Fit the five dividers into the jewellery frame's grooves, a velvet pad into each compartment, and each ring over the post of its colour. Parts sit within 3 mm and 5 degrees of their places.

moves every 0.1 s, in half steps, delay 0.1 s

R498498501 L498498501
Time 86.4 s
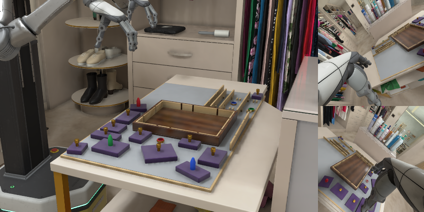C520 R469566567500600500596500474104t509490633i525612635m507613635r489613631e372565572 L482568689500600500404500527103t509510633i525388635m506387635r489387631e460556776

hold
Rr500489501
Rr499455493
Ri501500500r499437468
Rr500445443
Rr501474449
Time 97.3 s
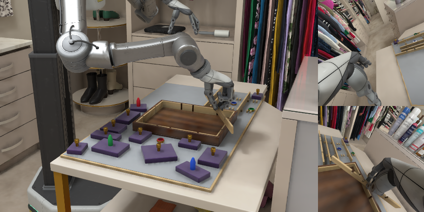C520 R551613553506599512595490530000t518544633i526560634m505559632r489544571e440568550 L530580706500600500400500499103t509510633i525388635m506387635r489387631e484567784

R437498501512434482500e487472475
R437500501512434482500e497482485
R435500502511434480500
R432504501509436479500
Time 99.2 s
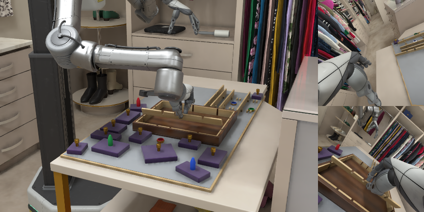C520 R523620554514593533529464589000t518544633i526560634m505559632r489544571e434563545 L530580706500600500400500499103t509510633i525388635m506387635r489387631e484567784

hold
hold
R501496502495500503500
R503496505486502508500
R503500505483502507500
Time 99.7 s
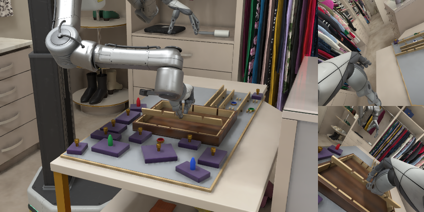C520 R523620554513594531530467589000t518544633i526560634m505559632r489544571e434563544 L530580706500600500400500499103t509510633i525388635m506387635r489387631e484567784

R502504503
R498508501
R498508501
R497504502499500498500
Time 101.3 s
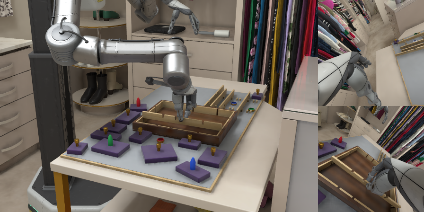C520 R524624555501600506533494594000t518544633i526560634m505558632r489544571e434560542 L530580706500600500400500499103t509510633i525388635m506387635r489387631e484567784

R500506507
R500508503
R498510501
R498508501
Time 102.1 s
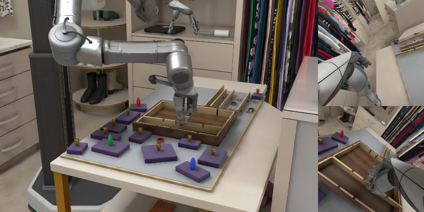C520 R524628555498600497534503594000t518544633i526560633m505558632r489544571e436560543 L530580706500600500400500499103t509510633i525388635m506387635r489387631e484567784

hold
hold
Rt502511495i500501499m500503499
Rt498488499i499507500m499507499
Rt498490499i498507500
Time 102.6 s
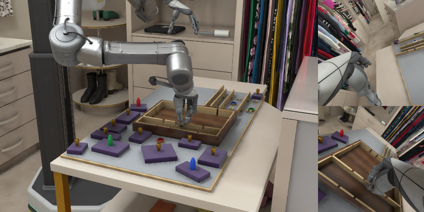C520 R524629555498600497533504594000t518544633i526560633m505559632r489544571e436561543 L530580706500600500400500499103t509510633i525388635m506387635r489387631e484567784

Rt498488499i498507500m498507499
Rt499493501i500506500m500506502
Rt499498502i501502501m502503503
Rt500500502i501499501m503499502
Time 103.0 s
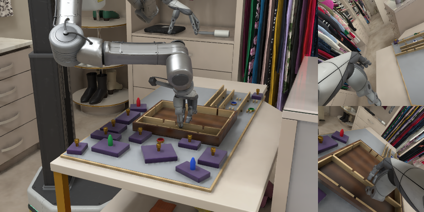C520 R524629555498600497534503594020t516533632i524569633m503568631r489544571e436561543 L530580706500600500400500499103t509510633i525388635m506387635r489387631e484567784

Ri500497501m502499502
Ri500498501m501499502
hold
hold
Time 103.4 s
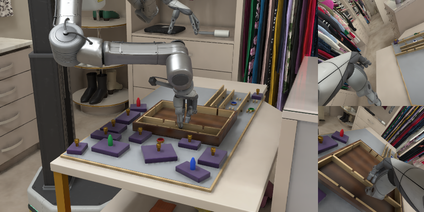C520 R524629555498600497533503594019t516533634i525568635m506568635r489544571e436561543 L530580706500600500400500499103t509510633i525388635m506387635r489387631e484567784

hold
R498478501i500499500m501498500
R500458507500498500500t500501500i501500500m501500500
R510454527500490500500t500507498i500497499m500496498r500500499
R521460554499478498500t500500501i500499500m500498500r500499500
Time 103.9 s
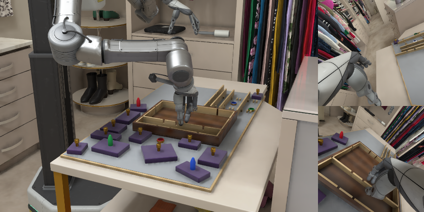C520 R524625556498600497533503594018t516533634i525567635m507567635r489544571e435559542 L530580706500600500400500499103t509510633i525388635m506387635r489387631e484567784

R536470585499460498500t500500501i500501500m500500501
R546478607498444497500t500509498i499495499m500496499r500500499
R550486619498434497500t500501500i500500501m501500500r500500501
R549490617498428497500t500506499i500499500m500497499r501500500
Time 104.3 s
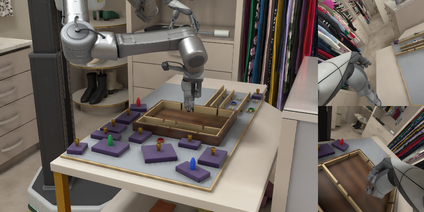C520 R531619571500600496507504600014t516536634i525566635m507565635r489543571e447559544 L530580706500600500400500498103t509510633i525388635m506387635r489387631e484567784

R547494614498424497500t499496501i501502501m500502501r500500501
R546494610497424495500
R546496610495426496500
R547498614495426496500
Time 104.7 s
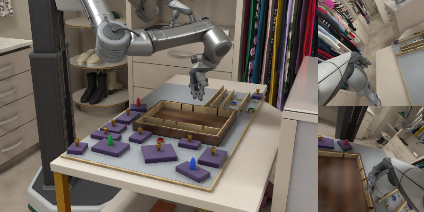C520 R542618595506600495455507589011t516537634i526566635m507565635r489543571e471560554 L530580706500600500400500499103t509510633i525388635m506387635r489387631e484567784

R547500618495428496500e619480588
R549502617492432496500e613472594
R544506606493442497500e599466591
R535508588496456498500e579468584
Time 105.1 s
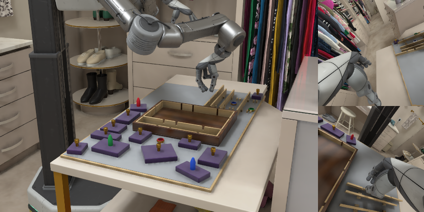C520 R553619619511599495416512554013t516536634i526566636m507565635r489543571e495557571 L530580706500600500400500499103t509510633i525388635m506387635r489387631e484567784

R523512557498474497500e550480560
R510514532499488498500
R502512513
R502506506502498499500
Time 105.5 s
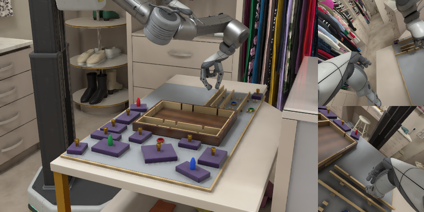C520 R559622632513599495407514533013t516536634i526566636m507565635r489543571e506553584 L530580706500600500400500499103t509510633i525388635m506387635r489387631e484567784

hold
hold
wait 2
R497498500
hold
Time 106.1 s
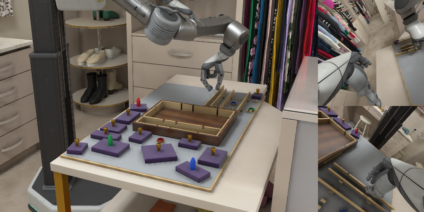C520 R559623633513599496406514532013t516536634i526566636m507565635r489543571e506553585 L530580706500600500400500499103t509510633i525388635m506387635r489387631e484567784

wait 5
R497514500
R497530500
R497536500
R498528501
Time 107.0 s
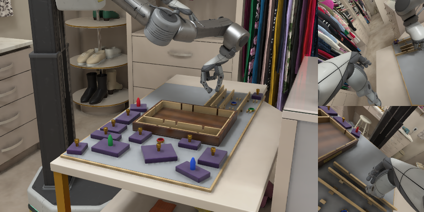C520 R559626633513599496406514533013t516536634i526566636m507565635r489543571e506554586 L530580706500600500400500499103t509510633i525388635m506387635r489387631e484567784

R498516501
hold
hold
hold
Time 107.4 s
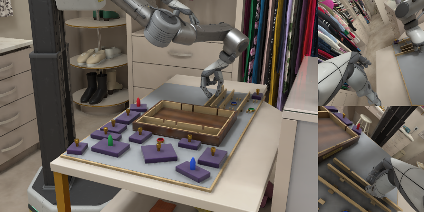C520 R559630633513599496406514532013t516536634i526566636m507565635r489543571e506556588 L530580706500600500400500499103t509510633i525388635m506387635r489387631e484567784

Rt504521494i498487495m499487493
Rt504523493
Rt504521493i497487495m499488493
Rt505524489i497487494m499488492
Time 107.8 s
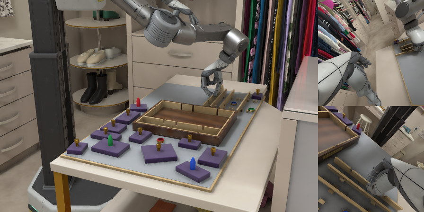C520 R559630633513599496406514533000t518544633i525561634m506559632r489543571e506556588 L530580706500600500400500499103t509510633i525388635m506387635r489387631e484567784

Rt505525489m499488493
hold
hold
hold
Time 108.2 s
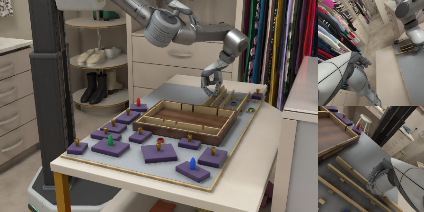C520 R559630633513599496406514532000t518544633i524560634m505559632r489543571e506556588 L530580706500600500400500499103t509510633i525388635m506387635r489387631e484567784

hold
R497472500
R496446498
R492430486500492500500
R484430470502482499500e506460454
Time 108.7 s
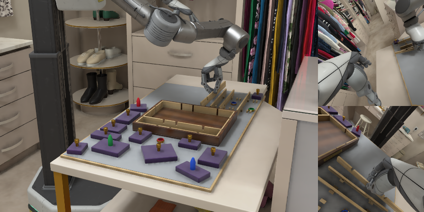C520 R559625633513599496406514532000t518544633i524561634m505558631r489543571e506554586 L530580706500600500400500499103t509510633i525388635m506387635r489387631e484567784

R472442444503462498500e501446433
R462462422505444497500e495434420
R459480411505432497500e483444424
R459490411505428497500e479444429
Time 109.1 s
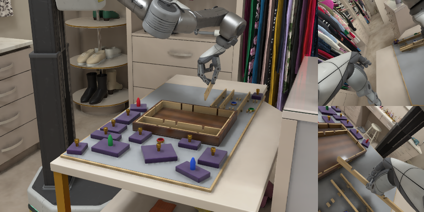C520 R554614623516599501402516508000t518544633i524561634m504558631r489543571e505544572 L530580706500600500400500499103t509510633i525388635m506387635r489387631e484567784

R460498416504426495500e475448434
R460500420503424493500e468456437
R462500422504424492500
R463500423501430492500
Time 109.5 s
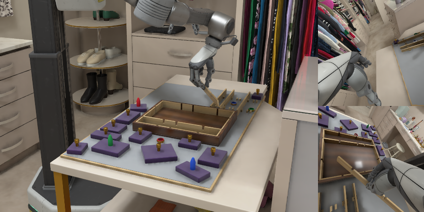C520 R546613605517598513412521458000t518544633i524561634m504558631r489543571e499533557 L530580706500600500400500499103t509510633i525388635m506387635r489387631e484567784

R470502440501446492500
R478502459501464494500
R485502472499474496500e483478480
R488500472499476496500e500446483
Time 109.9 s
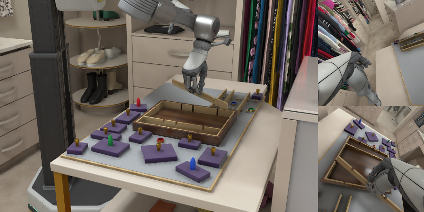C520 R540613593515596522437526427000t518544633i524561634m504558631r489543571e489528546 L530580706500600500400500499103t509510633i525388635m506387635r489387631e484567784

R488502476499474496500e531396495
R485502472502474496500e549364510
R482502464500476497500e553362526 Le500500497
R478506455499476496500e545386532 Le500500497
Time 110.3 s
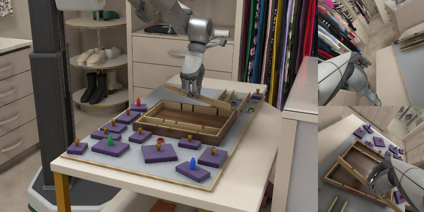C520 R538615588514596525453529417000t518544633i524561634m504558631r489543571e494509545 L530580706500600500400500498103t509510633i525388635m506387635r489387631e484567784

R478508455499476496500e530418528
R480514465499482498500e518460519 Le501498502
R486522480498490501500e514496512
R493520493
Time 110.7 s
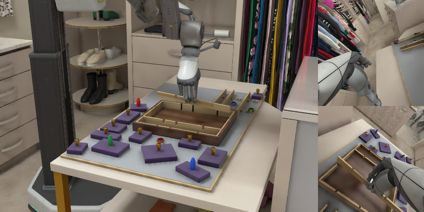C520 R534617579513595527468530410000t518544633i524561634m504558631r489543571e499492549 L530580706500600500400500499103t509510633i525388635m506387635r489387631e485567783

R495514496
R497502500499500498500
hold
hold
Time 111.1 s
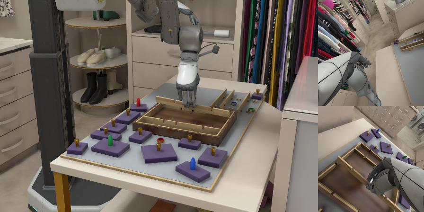C520 R534620578512595527469530410000t518544633i524561634m504558631r489543571e500493550 L530580706500600500400500499103t509510633i525388635m506387635r489387631e484567784

hold
hold
hold
hold
R498498501
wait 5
R498498504
hold
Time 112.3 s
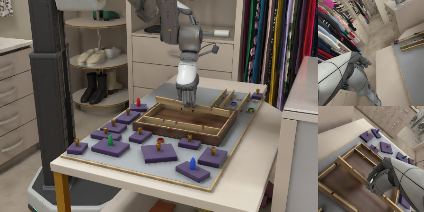C520 R533620578512595527469530410000t518544633i524561634m504558631r489543571e500493550 L530580706500600500400500499103t509510633i525388635m506387635r489387631e484567784

hold
hold
R498498501502496499500
R498498501504490492500
R498500501505488489500
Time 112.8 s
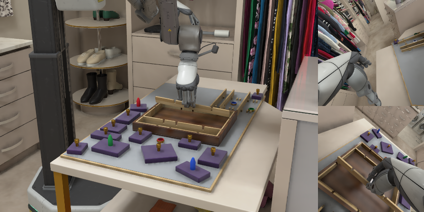C520 R534620578513595528471531409000t518544633i524561634m504558631r489543571e500493550 L530580706500600500400500499103t509510633i525388635m506387635r489387631e484567784

R497506500
R498508501
R501508502
R500506503499500498500
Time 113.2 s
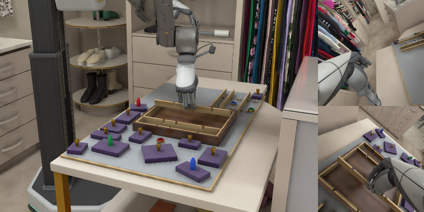C520 R534622578515594530476533409000t518544633i524561634m504558631r489543571e498495548 L530580706500600500400500499103t509510633i525388635m506387635r489387631e484567784

R496504501499498498500
R493500500
R493498500
hold
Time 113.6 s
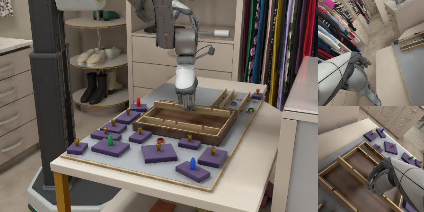C520 R533623578515594530477533408000t518544633i524561634m505558631r489543571e498496548 L530580706500600500400500499103t509510633i525388635m506387635r489387631e484567784

R497500502501500502500
R498502504
R500502503495500503500
R500500503489502505500
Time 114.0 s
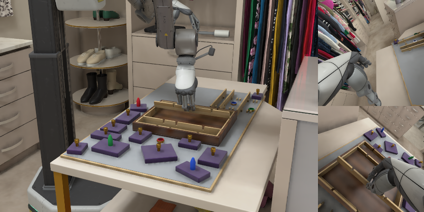C520 R533623578515594530477533408000t518544633i524561634m505558631r489543571e498496548 L530580706500600500400500499103t509510633i525388635m506387635r489387631e484567784

R502502506481502508500
R505502511472502512500
R505500514466500514500
R503500515468500513500
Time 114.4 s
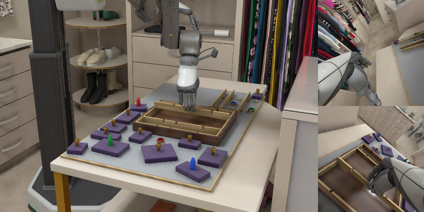C520 R534624579508598515474517405000t518544633i524561634m504558631r489543571e505497555 L530580706500600500400500499103t509510633i525388635m506387635r489387631e484567784

R501504512477500509500
R501508504
R498510501
R497510500
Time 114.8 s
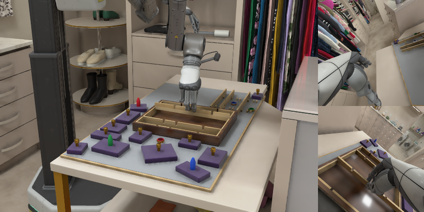C520 R534625580503600502474503404000t518544633i524561634m505558631r489543571e513501565 L530580706500600500400500499103t509510633i525388635m506387635r489387631e484567784

R498510501
R498510501
R498510501
R498510501
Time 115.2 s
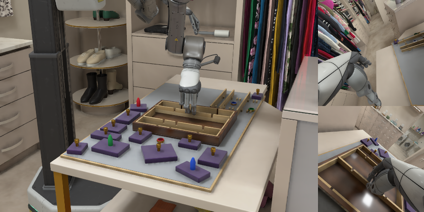C520 R534628580502600502474503404000t518544633i524561634m505558631r489543571e514503565 L530580706500600500400500499103t509510633i525388635m506387635r489387631e484567784

hold
hold
hold
Rt502512495i499498498m500501500
Rt498488500i498507500m499507500
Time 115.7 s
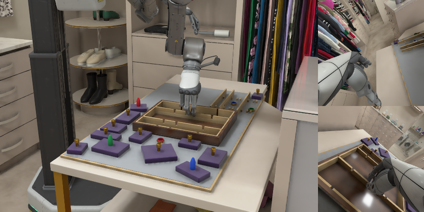C520 R534629580503600502474503404000t518544633i524561634m504558631r489543571e514504566 L530580706500600500400500499103t509510633i525388635m506387635r489387631e484567784

Rt499490498m499507499
R497500500i497507499m498507499
Rt499493500i500506500m500508502
Rt499497502i502502501m502504503
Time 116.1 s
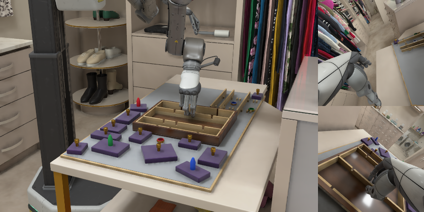C520 R534629580503600502474503404016t516535631i521569633m503567631r489543571e514504566 L530580706500600500400500499103t509510633i525388635m506387635r489387631e484567784

Ri503498502m503500503
Rt500501502i502496501m502498502
Rt500501501i501498501
hold
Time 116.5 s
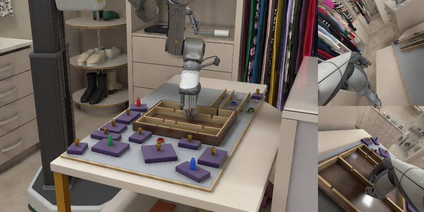C520 R534629580503600502474503404019t516533634i524568635m506569634r489543571e514504566 L530580706500600500400500499103t509510633i525388635m506387635r489387631e484567784

Rm501500501
hold
R498494501t500501500i501499500
R498476501t500501500i501500500
R502456506500504500500t501509498i500496499m500496498r500500499
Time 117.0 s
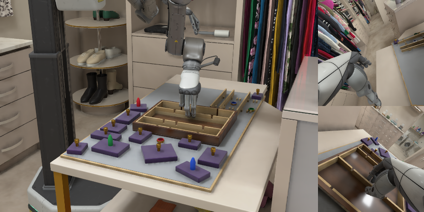C520 R534629580503600502474503404019t516533634i525568635m507569636r489543571e514504566 L530580706500600500400500499103t509510633i525388635m506387635r489387631e484567784

R516450526500518500500t500501500i500499500m500498500r501500500
R528458549501536502500t500504499i500498499m500497499
R541472569501558502500t501513496i499493498m500493498r500500498
R547482580500574503500t500499500i500501500m500499500r499500500
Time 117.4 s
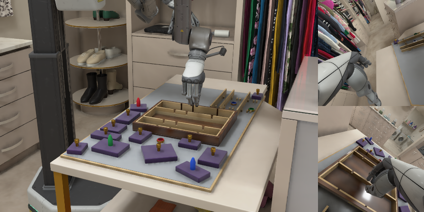C520 R538620586503600503457504410012t517538633i525566635m507566635r490543571e515498567 L530580706500600500400500499103t509510633i525388635m506387635r489387631e484567784

R547490580500580503500t500506498i500497500m500497499r500500499
R544494576501582502500t498491503i501503502m500504502r500500502e528530561
R541496571501582502500r500500501 Le501500502
R541498571501582502500r500500501
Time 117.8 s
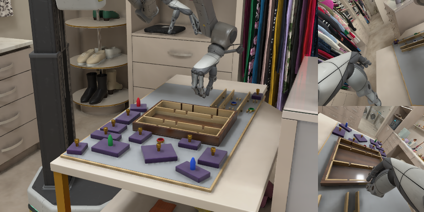C520 R548618602503600501415503448008t517540633i525564635m507564635r489543571e522503579 L530579706500600500400500499103t509510633i525388635m506387635r489387631e484566784

R541502571502580503500
R547502572501580502500e514546551
R545506574501572502500e513544557
R541510569501562502500e509546555
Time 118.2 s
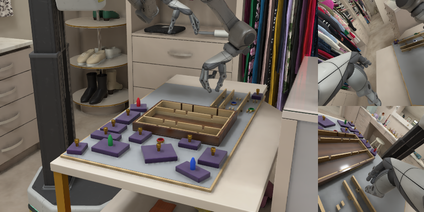C520 R558619617501600500400501504013t516536634i526565636m507566635r489543571e525511588 L530580706500600500400500499103t509510633i525388635m506387635r489387631e484567784

R528516549500542500500e505540545
R516518526500522500500
R505514511502508499500
R501508504502504499500
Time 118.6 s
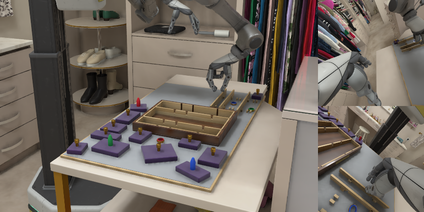C520 R563622626499600500405499530013t516536634i526565636m507566635r489543571e526518597 L530580706500600500400500499103t509510633i525388635m506387635r489387631e484566784

hold
R497500500499500498500
R497498500
hold
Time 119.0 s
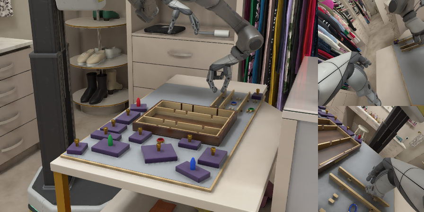C520 R564623627500600500405500531013t516536634i526565636m507566635r489543571e526519598 L530580706500600500400500499103t509510633i525388635m506387635r489387631e484567784

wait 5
R496498498
hold
hold
hold
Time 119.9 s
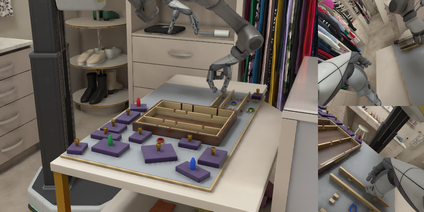C520 R564623626500600500405500531013t516536634i526565636m507566635r489543571e526519597 L530580706500600500400500499103t509510633i525388635m506387635r489387631e484567784

R497514500
R497530500
R497536500
R498528501
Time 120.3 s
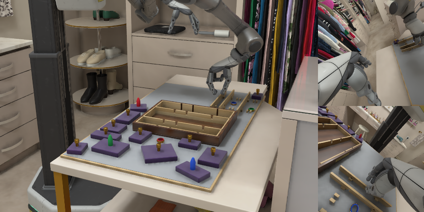C520 R563626626500600500405500531013t516536634i526565636m507566635r489543571e525522599 L530580706500600500400500499103t509510633i525388635m506387635r489387631e484567784

R497516500
hold
hold
hold
Rt502511499i499494500m500493500
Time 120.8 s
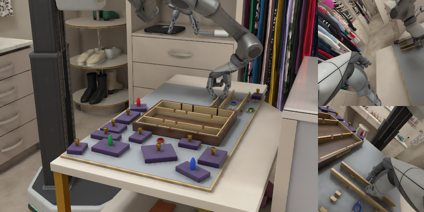C520 R564630626500600500405500531013t516536634i526565636m507566635r489543571e525526601 L530580706500600500400500499103t509510633i525388635m506387635r489387631e484567784

Rt505525492i498487495m499487494
Ri498487495m499487493
Rt505525488i498487495m499487493
Rt507530483i497487494m499488492
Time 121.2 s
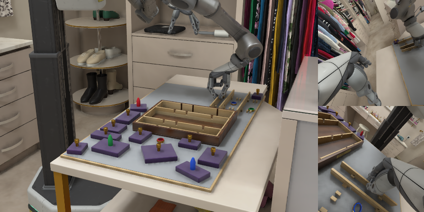C520 R564630626500600500405500531000t518544633i525561635m506560633r489543571e525526601 L530580706500600500400500499103t509510633i525388635m506387635r489387631e484567784

Rm499488493
hold
Rt506528485m501487493
Ri498485494
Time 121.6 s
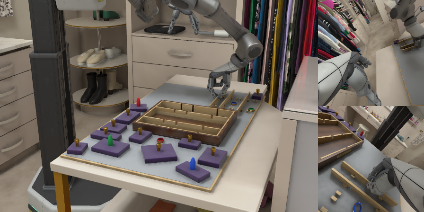C520 R564630626500600500405500531000t518547632i524562635m504561634r489543571e525526601 L530580706500600500400500499103t509510633i525388635m506387635r489387631e484567784

hold
hold
R497474500
R496450498e508460480
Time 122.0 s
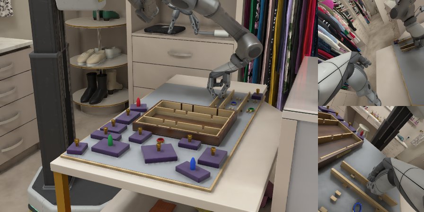C520 R564630626500600500405500531000t518547632i524562635m507561634r489543571e525526601 L530580706500600500400500499103t509510633i525388635m506387635r489387631e484567784

R488436486e505438462
R474440470499500498500
R454452439498500494500 L497498500
R435466416496500491500
